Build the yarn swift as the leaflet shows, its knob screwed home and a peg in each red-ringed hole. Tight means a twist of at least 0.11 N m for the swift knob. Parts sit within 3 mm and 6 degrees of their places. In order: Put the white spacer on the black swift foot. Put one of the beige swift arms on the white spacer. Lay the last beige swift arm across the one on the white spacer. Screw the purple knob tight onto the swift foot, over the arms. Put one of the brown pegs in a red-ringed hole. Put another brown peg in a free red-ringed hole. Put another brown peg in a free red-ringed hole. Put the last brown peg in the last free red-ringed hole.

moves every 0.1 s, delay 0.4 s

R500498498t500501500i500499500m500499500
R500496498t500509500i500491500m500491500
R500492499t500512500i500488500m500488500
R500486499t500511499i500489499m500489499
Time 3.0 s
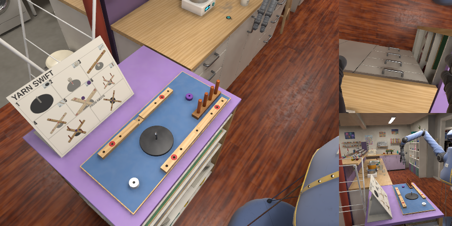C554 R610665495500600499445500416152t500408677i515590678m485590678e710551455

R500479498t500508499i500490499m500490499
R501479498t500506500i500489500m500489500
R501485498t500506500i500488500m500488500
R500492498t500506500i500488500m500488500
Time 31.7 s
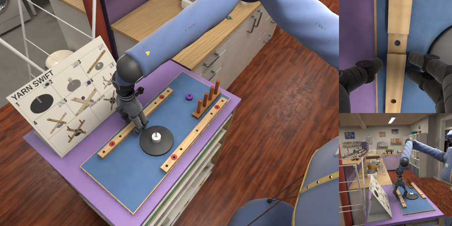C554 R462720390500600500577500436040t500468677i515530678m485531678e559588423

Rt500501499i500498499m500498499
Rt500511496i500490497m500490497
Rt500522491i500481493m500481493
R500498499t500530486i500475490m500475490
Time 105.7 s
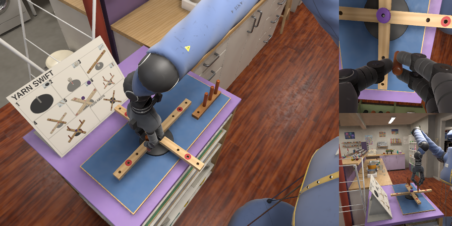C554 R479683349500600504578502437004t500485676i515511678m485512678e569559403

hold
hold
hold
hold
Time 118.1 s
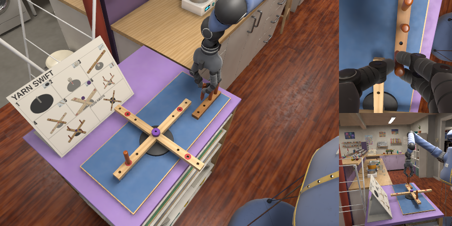C554 R533687414500600500578500438003t500488677i515510678m485517678e624561461

R453499487500500500500e461508477
R453500487e461510476
R452501486e462510474
R452502486500500501500e462512473
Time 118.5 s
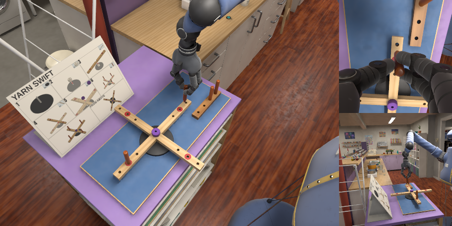C554 R513684409501600500578499438003t500488677i515510678m485517678e608560451

R453501487e462513472
R454501487e463514470
R457501488500500501500e466515470
R463502489
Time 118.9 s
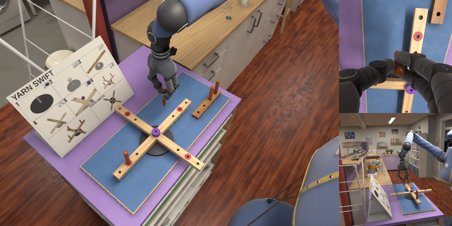C554 R491685404502600499578498438003t500488677i515510678m485517678e590563439

R474500492
R485499495
R494499498
hold
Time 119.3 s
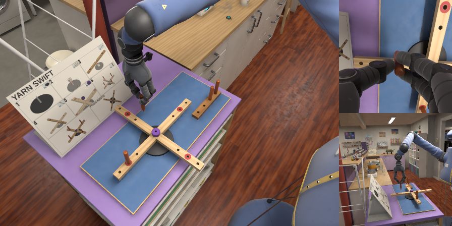C554 R470686399503600499578497438003t500488677i515510678m485517678e574568426

hold
hold
R495499499
R491500501
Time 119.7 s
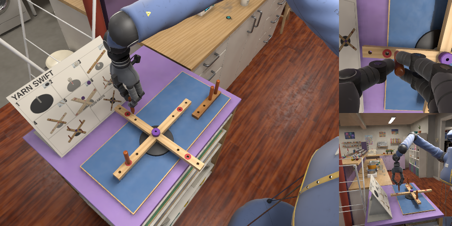C554 R462686397502600499578497438003t500488677i515510678m485517678e568571420

R488501502
R488502502
R491502501
R495503500
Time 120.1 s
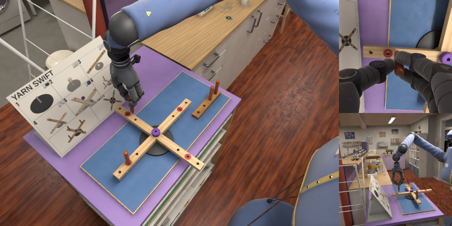C554 R461686397502600499578498438003t500488677i515510678m485517678e568571419

hold
R501501499
hold
R500499498
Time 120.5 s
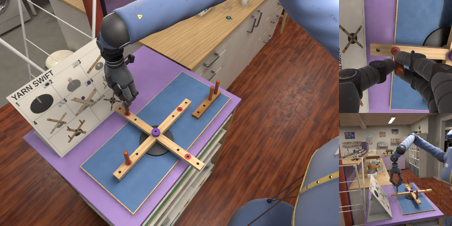C554 R456687398502600499578497437003t500488677i515510678m485517678e564574416

hold
hold
R501500499
R501502499
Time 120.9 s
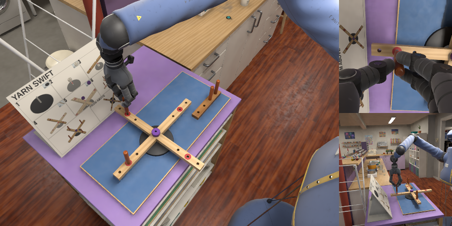C554 R456688399502600499578498437003t500488677i515510678m485517678e564575416

R501503498
R501504498
R500505498
R500506499
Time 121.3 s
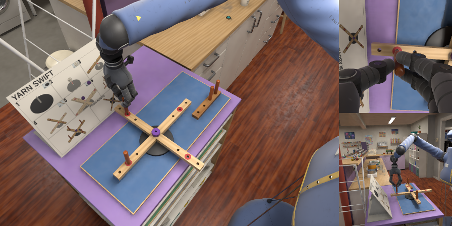C554 R456688399502600499578498437003t500488677i515510678m485517678e564575416

R500506499
R501505499
hold
hold
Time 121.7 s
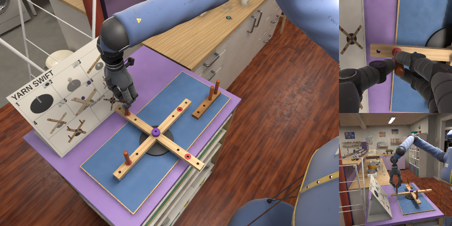C554 R456691398502600499578498438003t500488677i515510678m485517678e563576417

hold
Rt500501499i500501500m500498499
Rt500500501i500499500m500499500
Rt500498500i500502500m500502500
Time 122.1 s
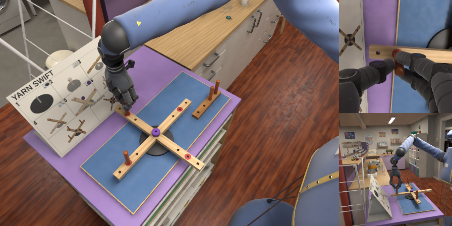C554 R456693399502600499578498438003t500488677i515510678m485517678e563577418

Rt500497500i500503500m500503500
Rt500496500i500505500m500504500
Rt500491500i500509500m500508500
Rt500489500i500512501m500509500
Rm500504500
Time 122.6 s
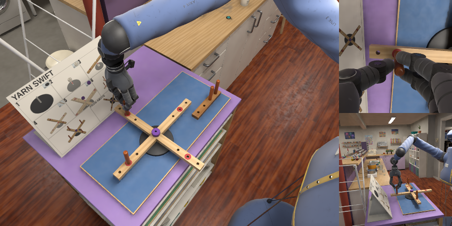C554 R456693399502600499578498437004t500487677i515510678m485517679e563577418

hold
hold
hold
hold
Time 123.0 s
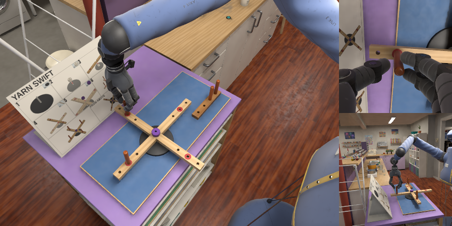C554 R456693399502600499578498437021t500478677i515519678m485525678e563577418

R500493498
R501486499
R503478499
R508474501
R521481505e515485509
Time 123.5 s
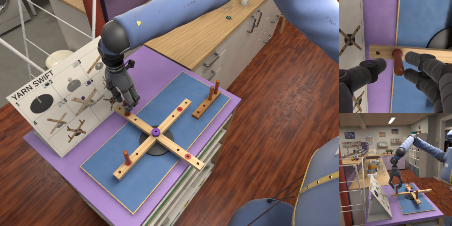C554 R456693399502600499578498437029t500474677i515524678m485526678e563577418

R535490509
R545496512
R549500514
R550502513
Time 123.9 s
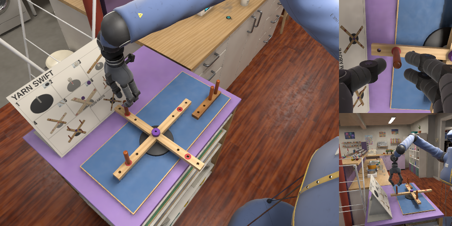C554 R457685399501600499578498437029t500474677i515524678m485525678e566573417

R550503512e534494532
R550504513e535494530
R550505513500500500500
R550506514
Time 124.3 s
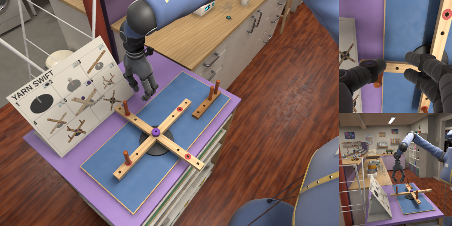C554 R476683405501600499578499437029t500474677i515524678m485525678e580566432

R550506514
R550506513501500499500e535500524
R550505513e537499522
R549505513e539501523
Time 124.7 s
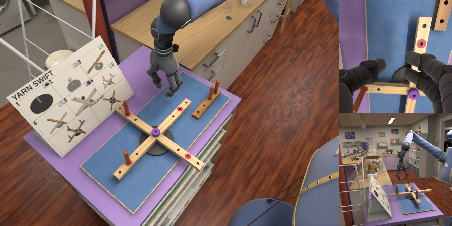C554 R498686411500600499578499438029t500474677i515524678m485525678e598563446

R549505513e539504523
R546505512e537508523
R540505510500500499500e533520529
R528503507e523520524
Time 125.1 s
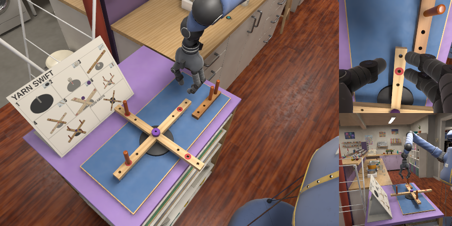C554 R521689417500600500578501438029t500474677i515524678m485525678e616562458

R517501504
R507500501
hold
hold
